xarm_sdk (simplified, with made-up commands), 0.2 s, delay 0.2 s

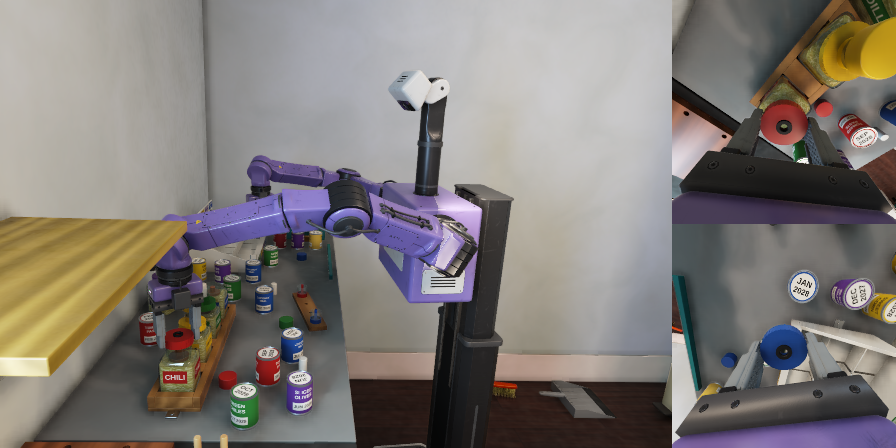R 489 -411 164, -1 0 -100, 96 27 -1, 58. L 651 298 139, 0 0 -100, -90 -43 0, 59. Base. Camera 476 1222 627, -15 -95 -26, -99 14 4
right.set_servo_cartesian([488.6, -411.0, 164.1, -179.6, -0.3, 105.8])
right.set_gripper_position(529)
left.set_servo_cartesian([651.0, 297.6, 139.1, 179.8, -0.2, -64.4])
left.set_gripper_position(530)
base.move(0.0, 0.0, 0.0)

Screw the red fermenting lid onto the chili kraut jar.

right.set_servo_cartesian([488.7, -411.0, 164.2, -179.6, -0.3, 105.8])
right.set_gripper_position(438)
left.set_servo_cartesian([650.6, 297.5, 119.4, 180.3, -0.1, -75.3])
left.set_gripper_position(438)
base.move(-0.1, 0.0, 0.0)
